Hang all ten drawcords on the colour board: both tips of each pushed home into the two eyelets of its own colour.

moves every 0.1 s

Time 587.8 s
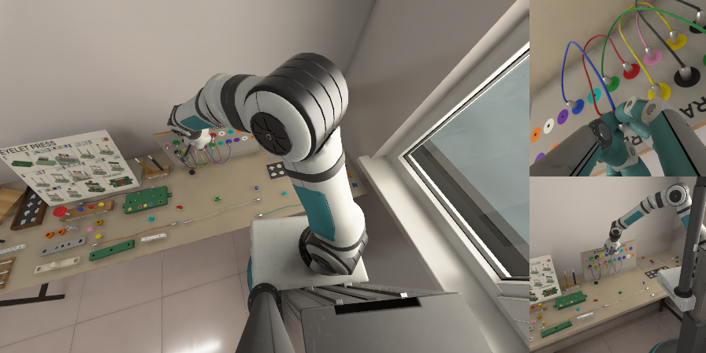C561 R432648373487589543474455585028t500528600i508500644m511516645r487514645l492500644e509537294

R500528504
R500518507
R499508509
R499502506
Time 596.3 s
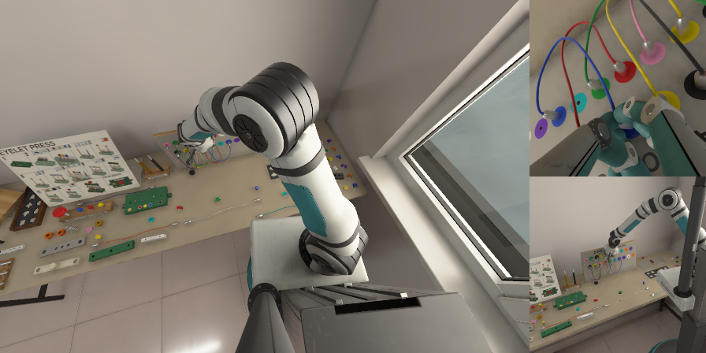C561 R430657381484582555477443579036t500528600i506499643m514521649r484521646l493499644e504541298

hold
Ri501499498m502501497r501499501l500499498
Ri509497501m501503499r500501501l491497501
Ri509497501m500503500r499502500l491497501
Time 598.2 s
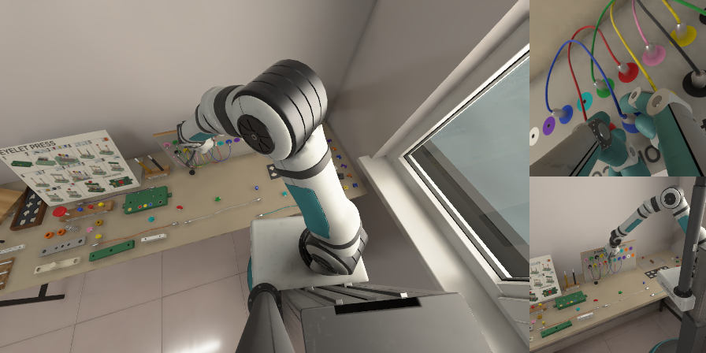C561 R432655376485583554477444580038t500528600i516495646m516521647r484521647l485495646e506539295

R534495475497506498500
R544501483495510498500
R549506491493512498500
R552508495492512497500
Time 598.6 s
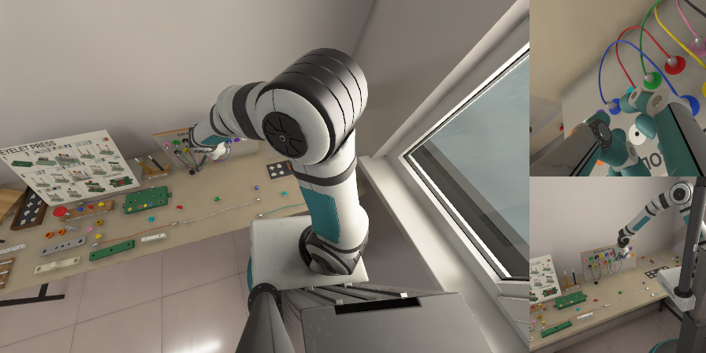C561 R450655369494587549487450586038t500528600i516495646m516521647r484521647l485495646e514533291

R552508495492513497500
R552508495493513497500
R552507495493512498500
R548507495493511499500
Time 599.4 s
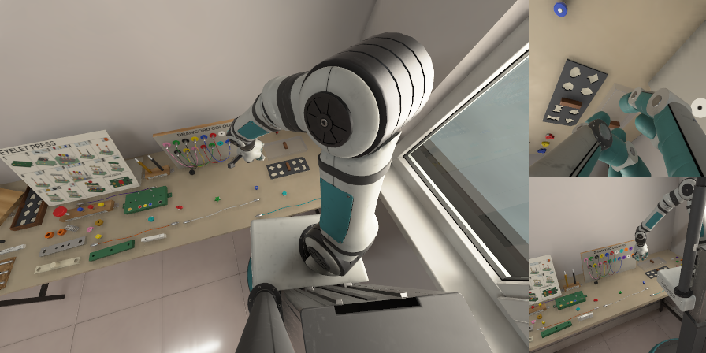C561 R488662366511595530514468594038t500528600i516495646m516521647r484521647l485495646e526530290

R506500499
R501500499500500499500
hold
hold
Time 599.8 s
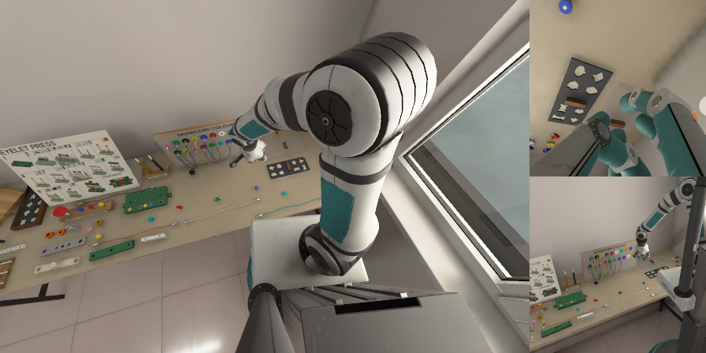C561 R489662366512595530515469594038t500528600i516495646m516521647r484521647l485495646e526530291

hold
hold
B499503500
B497512500
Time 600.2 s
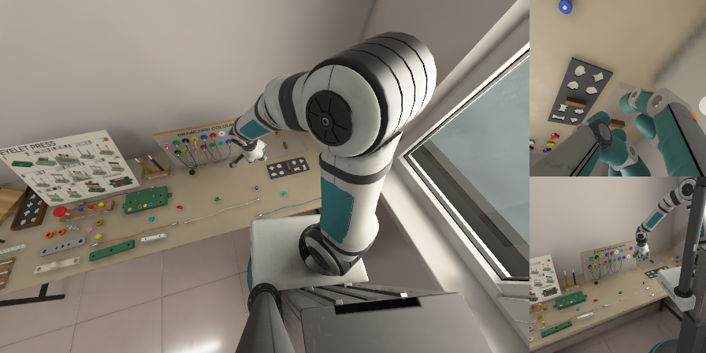C561 R489662365512595530515469594038t500528600i516495646m516521647r484521647l485495646e526530291

B495523500
B493534500
B491542500
R499499499 B490546500
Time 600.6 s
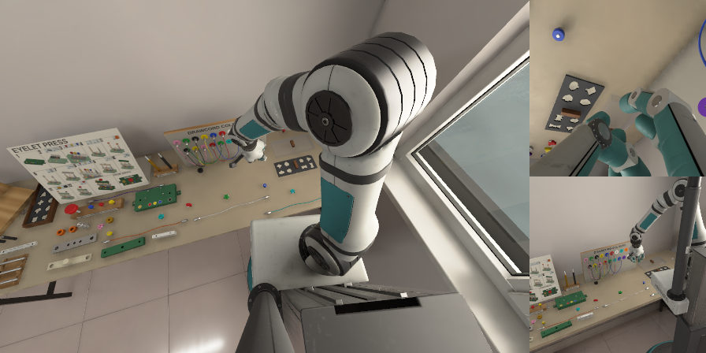C561 R489662365512595530515469594038t500528600i516495646m516521647r484521647l485495646e525530291

B490545500
B492540500
B493532500
B495522500
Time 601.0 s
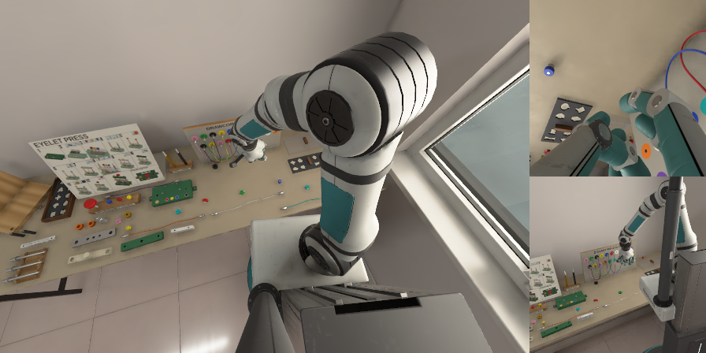C561 R490662366512595530515468594038t500528600i516495646m516521647r484521647l485495646e527530291

B498510500
hold
hold
hold
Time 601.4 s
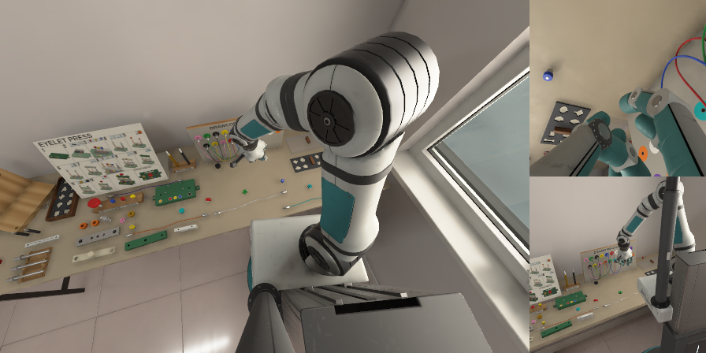C561 R490662366512595530515469594038t500528600i516495646m516521647r484521647l485495646e526530291

hold
hold
hold
hold
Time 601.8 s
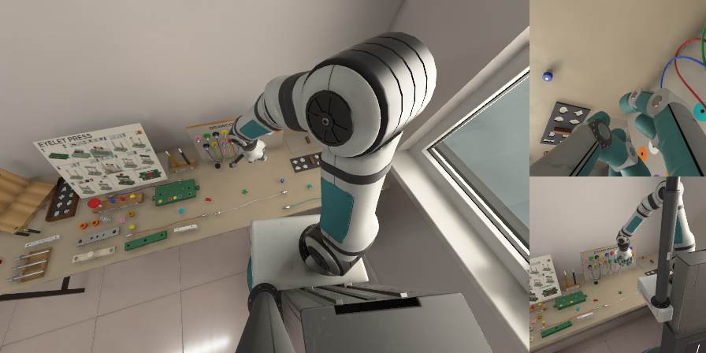C561 R489662366512595530515469594038t500528600i516495646m516521647r484521647l485495646e526530291

hold
hold
R511501498500503500500
R524504496499506500500
R535507495498510500500
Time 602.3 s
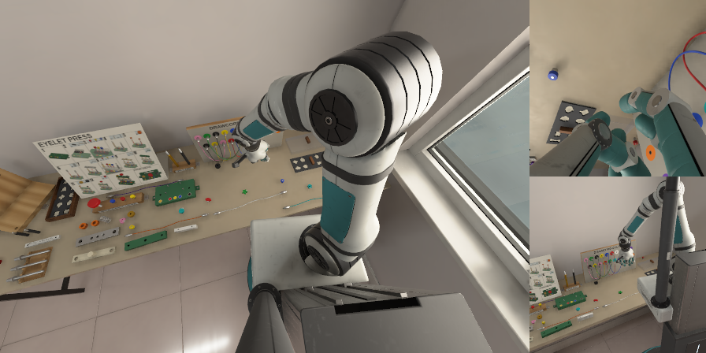C561 R494663365513595529519469593038t500528600i516495646m516521647r484521647l485495646e528529291

R543508495498512500500
R548509494498513500500
R550510493498514500500
R550510493498514501500
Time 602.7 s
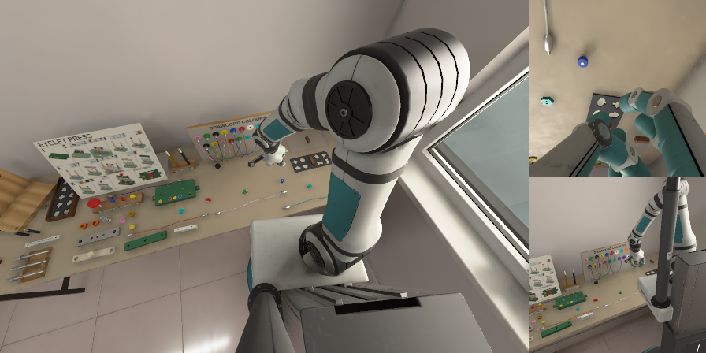C561 R514668363518596522537472589038t500528600i516495646m516521647r484521647l485495646e532529291

R550509493498514501500
R550509493498514501500
R550509493498514501500
R550509493498514502500
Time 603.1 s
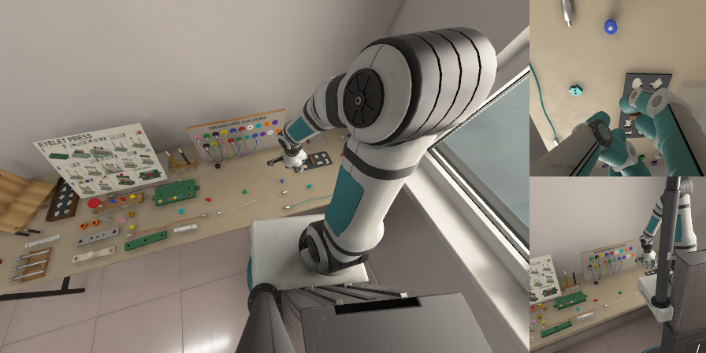C561 R536672360519597515556477580038t500528600i516495646m516521647r484521647l485495646e538529293

R551509493498514502500
R551508493498514503500
R551508493498514503500
R551508492498514503500
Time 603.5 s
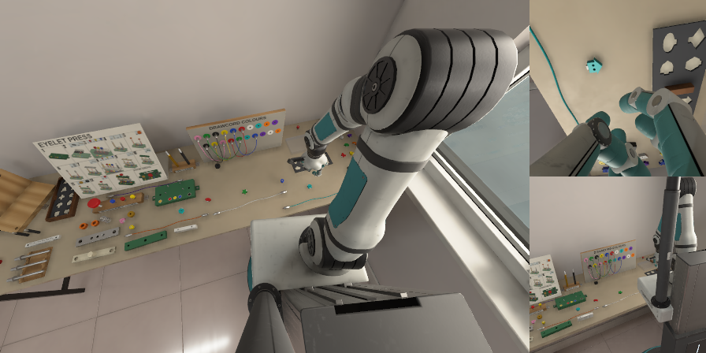C561 R558676357517598508573482566038t500528600i516495646m516521647r484521647l485495646e545530296

R551508492498514504500
R551508492499514505500
R552507492499513505500
R551507492499513504500
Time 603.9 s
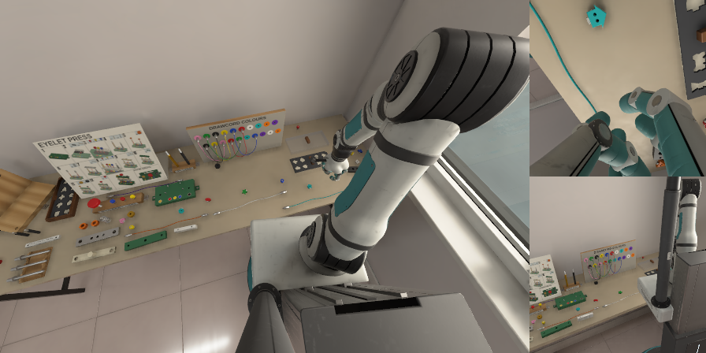C561 R580680354510599502586490550038t500528600i516495646m516521647r484521647l485495646e556532301

R549507492500513504500
R545507492500511504500
R539506493500510503500
R530504495500508502500
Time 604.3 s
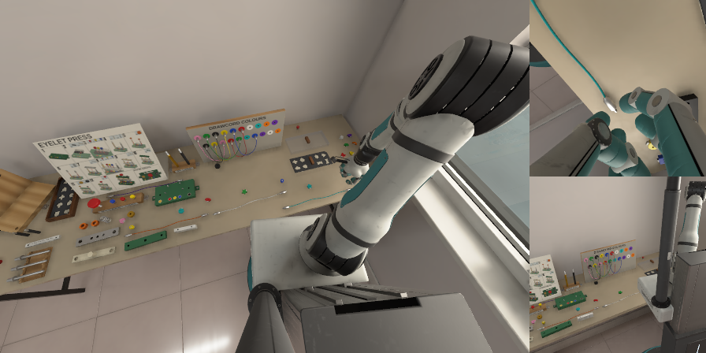C561 R599683351503600501594496534038t500528600i516495646m516521647r484521647l485495646e567536303

R521503496500506502500
R511501498
hold
R500499499
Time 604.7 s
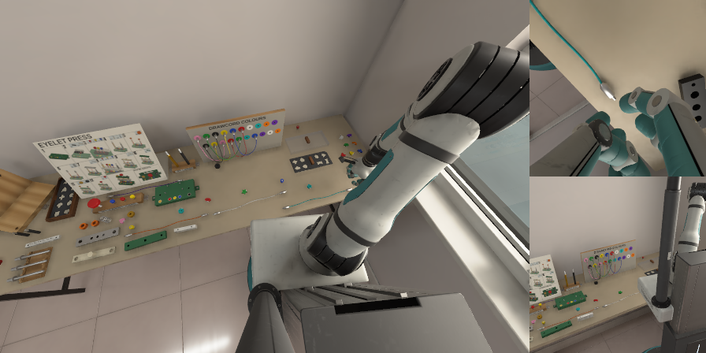C561 R605684351501600501596499529038t500528600i516495646m516521647r484521647l485495646e571537304

hold
R499501498
R497508494500501500500
R495517489
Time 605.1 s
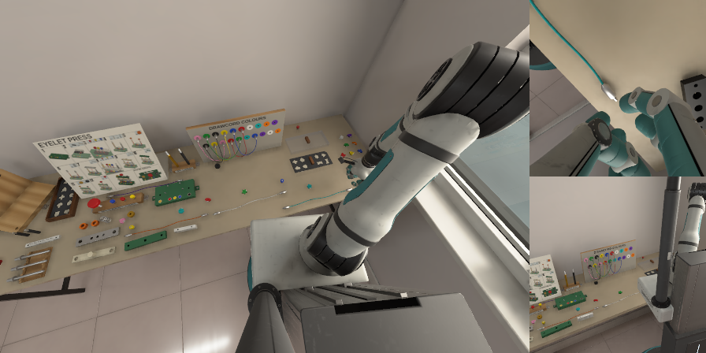C561 R605686349502600501596498529038t500528600i516495646m516521647r484521647l485495646e571538305

R494523487500501500500
R495526487500501500500
R497526491
R498524495
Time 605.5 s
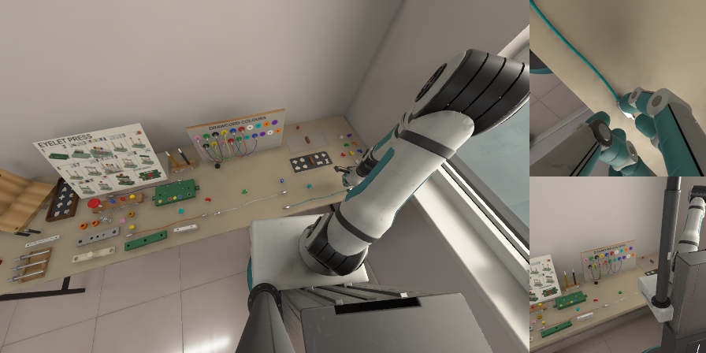C561 R603697345502600500596498528038t500528600i516495646m516521647r484521647l485495646e576542310

R499518498
R499512499
R500506499
R500501499
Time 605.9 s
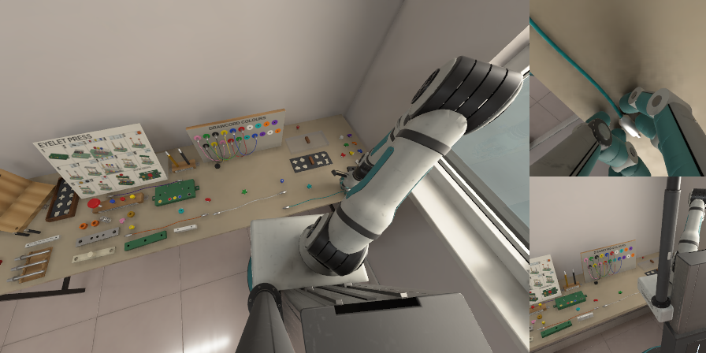C561 R602703344502600500596498527038t500528600i516495646m516521647r484521647l485495646e579546313

hold
hold
hold
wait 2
R499499500
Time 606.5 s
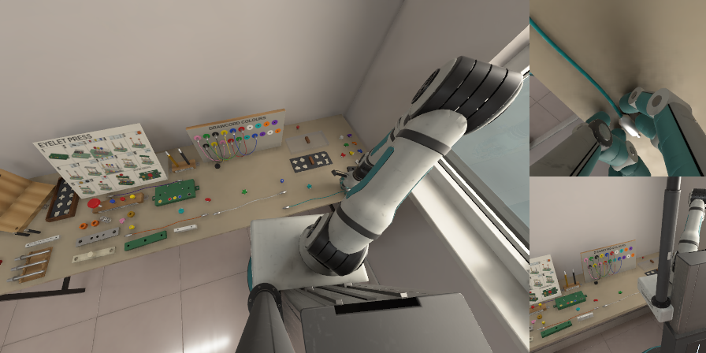C561 R602703344502600500596498527038t500528600i516495646m516521647r484521647l485495646e579546313

hold
hold
hold
Rm494492500r506492500
hold
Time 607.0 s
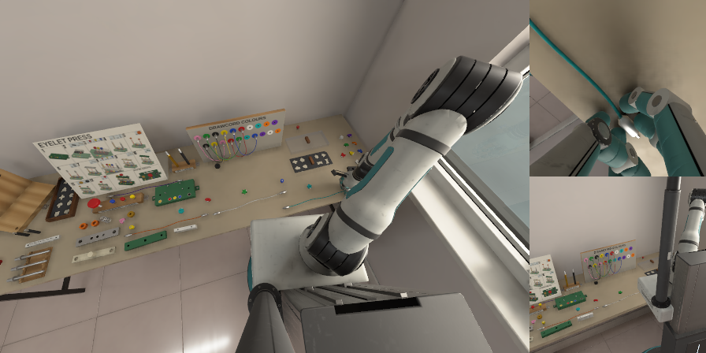C561 R602703344502600500596498527033t500528600i516495646m514518647r486519647l485495646e578546313

hold
Rm496495499r505494498
Rm494495498r507493497
Rm491495497r509493496
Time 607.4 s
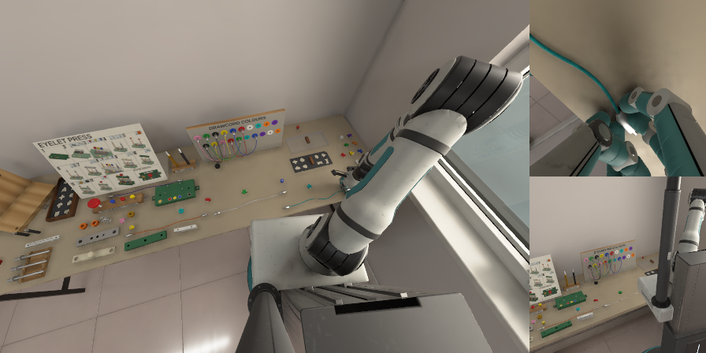C561 R602703345502600500596498527025t500528600i516495646m512512647r489512647l485495646e578546313

Rm489496496r510494495
Rm488498496r511497495
Rm487500495r512500495
hold
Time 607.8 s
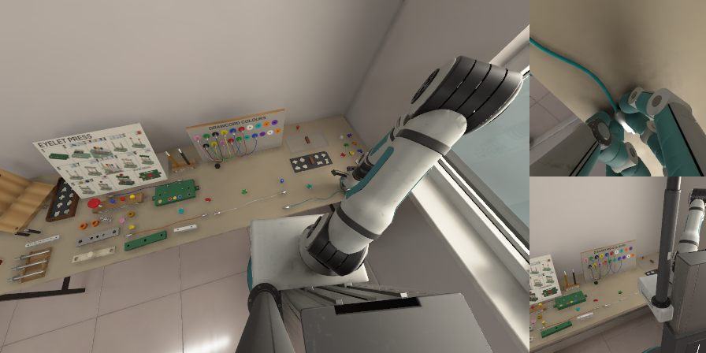C561 R602703344502600500596498527023t500528600i516495646m510511647r489511646l485495646e578546313

hold
hold
R500489500
R499477501
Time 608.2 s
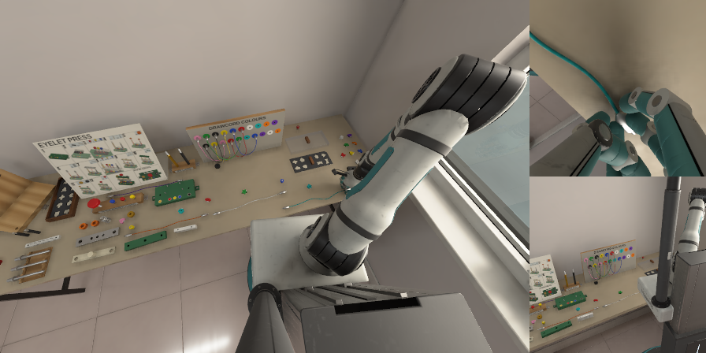C561 R602700345502600500596498527024t500528600i516495646m510512647r489511646l485495646e577545312

R497464500500502499500
R494455499500504499500
R484453498500508499500
R473455496500513498500
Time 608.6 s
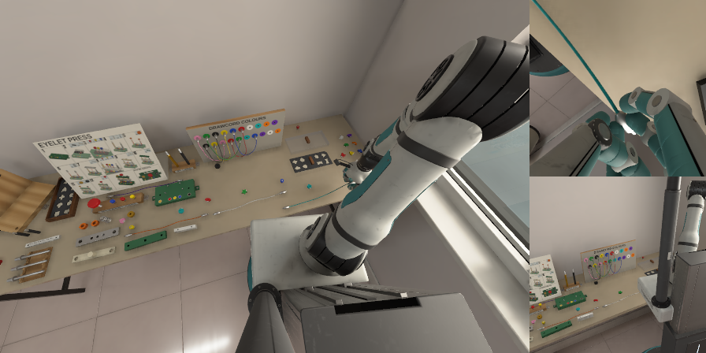C561 R597681345504600500598496518024t500528600i516495646m510512647r489511646l485495646e567534300

R466459495500517496500
R463463494500520496500
R462465494500521496500
R462465494500520496500
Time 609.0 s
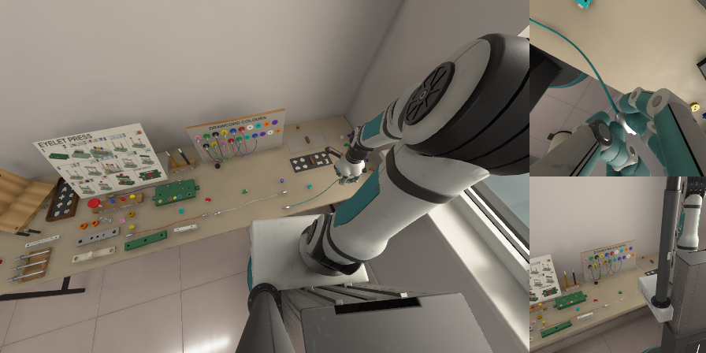C561 R581665342511599499599489489024t500528600i516495646m510512647r489511646l485495646e551526283

R462465495499520496500
R463465495499521497500
R463465495498521497500
R463465495498520497500
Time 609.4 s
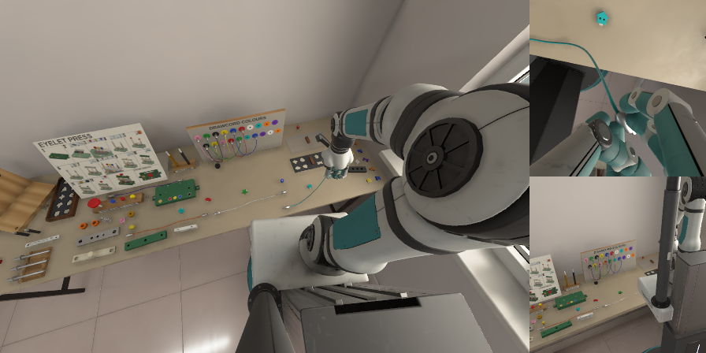C561 R565649339516598493590482460024t500528600i516495646m510512647r489511646l485495646e544525266

R464465495498520497500
R464465495497521498500
R464465495497521498500
R464464496497520498500
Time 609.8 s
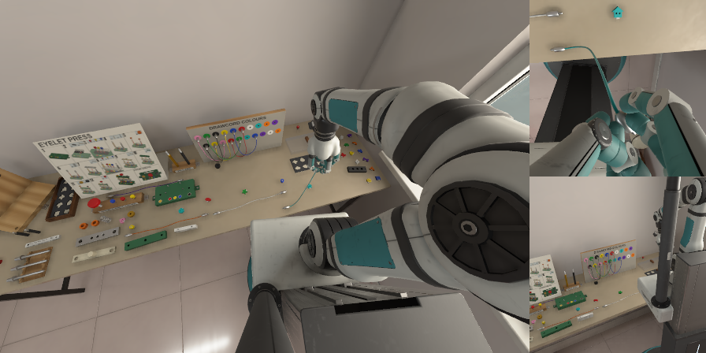C561 R549634336518597485572477435024t500528600i516495646m510512647r489511646l485495646e545525257

R462465498497517498500
R460467502497512499500
R458472510499501501500
R457478518501489502500
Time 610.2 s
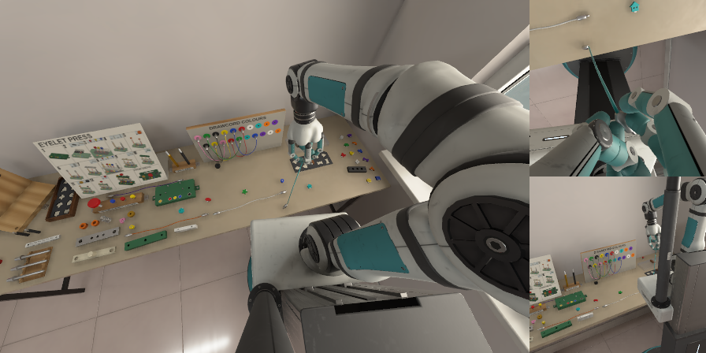C561 R531620338518597482566475429024t500528600i516495646m510512647r489511646l485495646e547525257

R462488523502480503500
R469495525503474505500
R474499526503472506500
R476500525503471506500
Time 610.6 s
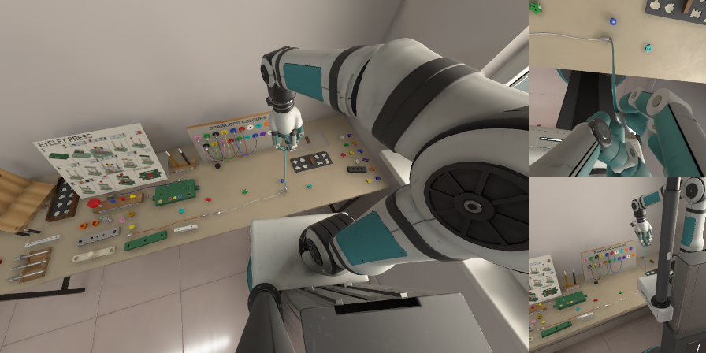C561 R517618349517598493589482459024t500528600i516495646m510512647r489511646l485495646e546525264

R477500525503471506500
R477499524503471506500
R478499524502471507500
R478499524501471507500
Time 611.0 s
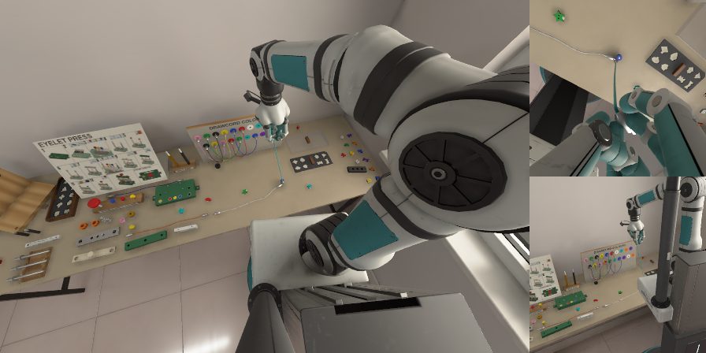C561 R506618360509600502600491501024t500528600i516495646m510512646r489511646l485495646e543525271

R479499525500471506500
R481499523500473506500
R489499514500483504500
hold
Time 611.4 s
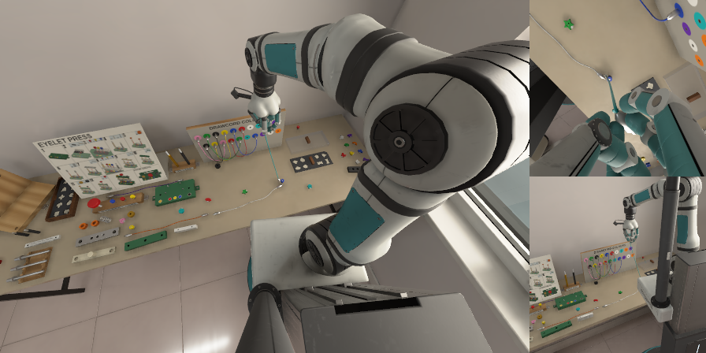C561 R499619368502600503595497532024t500528600i516495646m510512646r489511646l485495646e540525278

hold
hold
hold
hold
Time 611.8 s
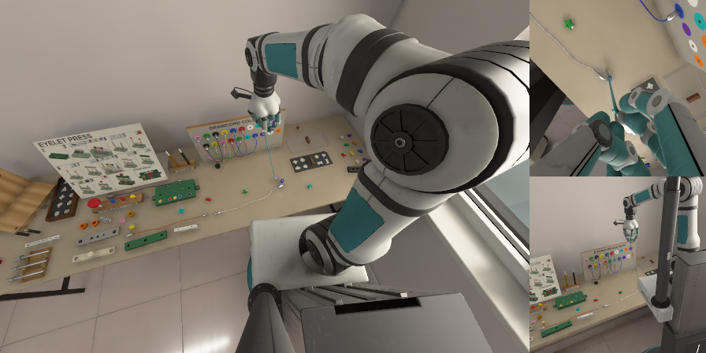C561 R499618368502600503595497532023t500528600i516495646m510512646r489511646l485495646e539525278

R502499499
hold
hold
R502500499
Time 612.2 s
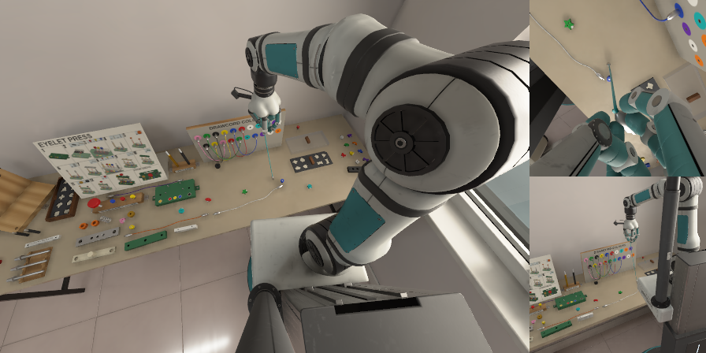C561 R499618368502600503595497532024t500528600i516495646m510512646r489511646l485495646e540525278

hold
hold
hold
R492498508499487501500
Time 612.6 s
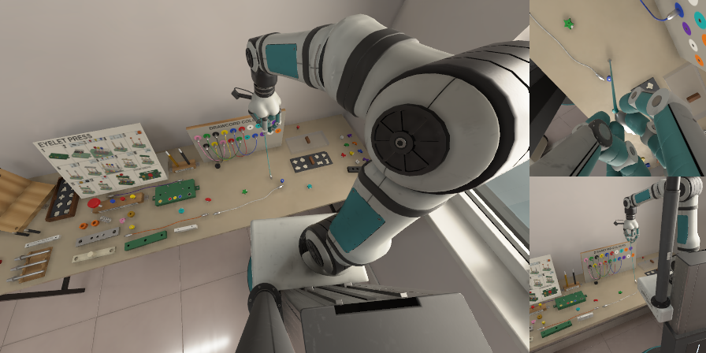C561 R499618368501600503594498534023t500528600i516495646m510512646r489511646l485495646e539525278

R483496517499475502500
R480495519498470501500
R481494516499469499500
R483492510500470497500
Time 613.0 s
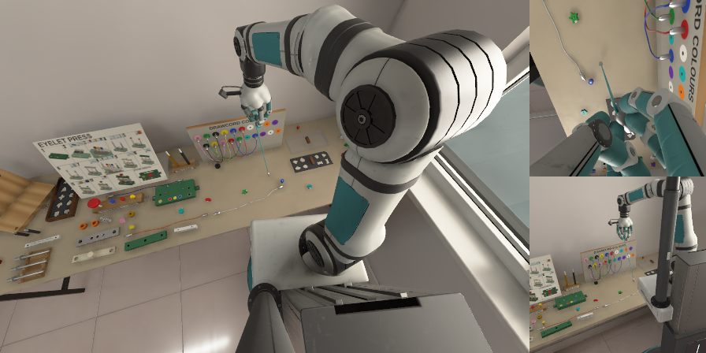C561 R490616376501600501569499572024t500528600i516495646m510512646r489511646l485495646e535527286

R484489504502470494500
R486486497505471491500
R488484491508472490500
R491483484511473489500
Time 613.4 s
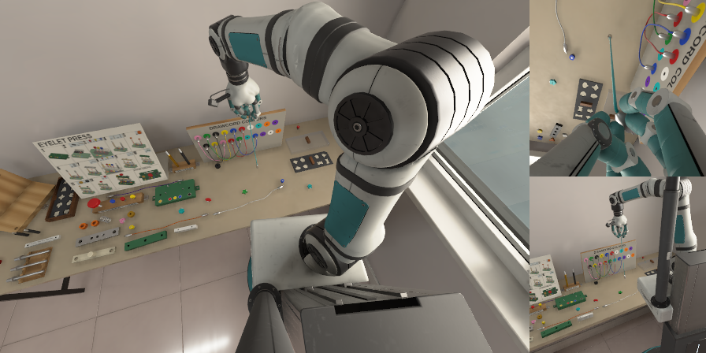C561 R484611374512598512531484594024t500528600i516495646m510512646r489511646l485495646e533527285

R493483480514474489500
R496486478515473491500
R499492478515472495500
R505503480511473501500
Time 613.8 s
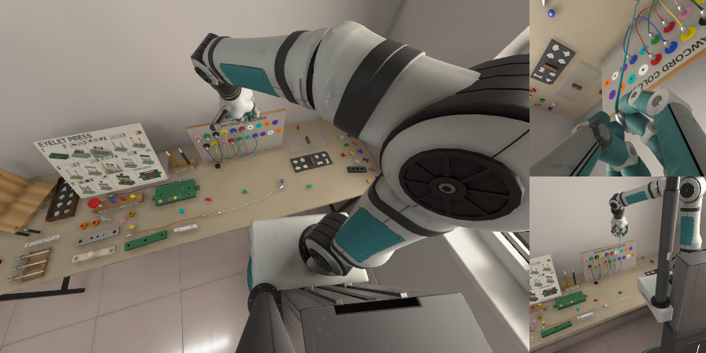C561 R482606366511591540488462592024t500528600i516495646m510512646r489511646l485495646e541525271

R510513482505475505500
R511520489500481507500
R509523497496488508500
R506523503495494506500
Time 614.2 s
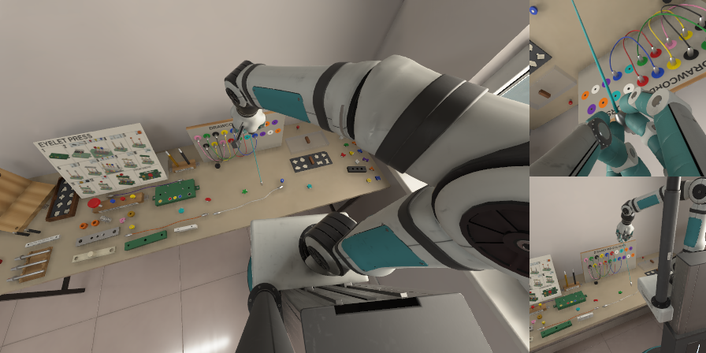C561 R485615363492592539470460587024t500528600i516495646m510512646r489511646l485495646e549525262

R504520507495498504500
R501517511495502502500
R499515513495505501500
R497513515496506500500
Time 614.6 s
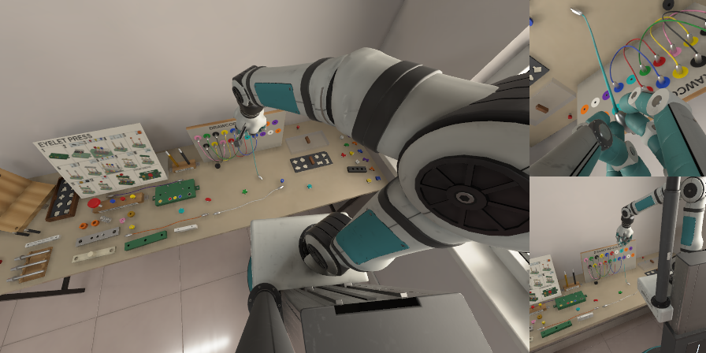C561 R485623368491594533474466590024t500528600i516495646m510512646r489511646l485495646e544525268

R497512516497506500500
R497511517496506499500
R496509519495505499500
R495509523494502499500
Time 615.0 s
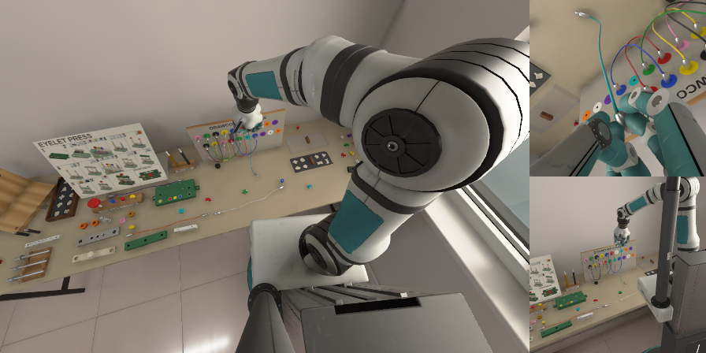C561 R483628376495596527481473594024t500528600i516495646m510512646r489511646l485495646e537526279

R495509528493500499500
R495508532492498498500
R495506532491495498500
R496504526493494499500
